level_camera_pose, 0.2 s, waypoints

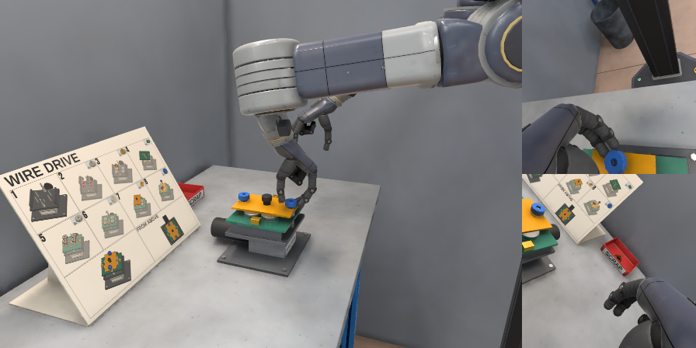R 142 294 1089, 0 100 0, -100 0 1, 70, tips 15 5 124, 24 89 125, 7 89 125, -10 40 66, -21 39 60. L 69 347 829, -22 97 -5, -95 -23 -21, 27, tips 15 -25 124, 24 -67 125, 6 -67 125, -10 -43 56, -22 -42 51. Base. Camera 486, 0 33 94, 100 0 0
R536573522500600500400500501070t500500500i500500500m500500500r500500500l500500500 L517587457478597495405477479027t500500500i500500500m500500500r500500500l500500500 B500500500

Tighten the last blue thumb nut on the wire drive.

L517587457483597484427477436027r500501504l500501503
